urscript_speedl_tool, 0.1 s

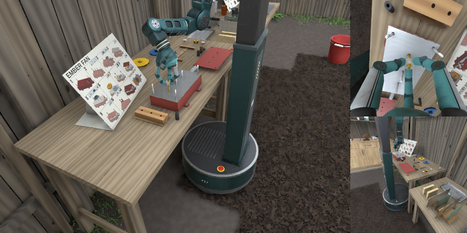R -68 603 983, -1 100 -1, -78 0 62, 18, tips 0 -16 152, 17 10 152, -14 8 152. Base. Camera 1543, -4 64 77, 100 6 0

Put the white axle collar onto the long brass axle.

speedl(in_tool([0.000, 0.000, 0.022, 0.00, 0.00, 0.00]), a=5)
rq_move(250)
set_thumb([0.000, 0.000, 0.000])
set_index([0.000, 0.000, 0.000])
set_middle([0.000, 0.000, 0.000])
set_base([0.000, 0.000, 0.00])
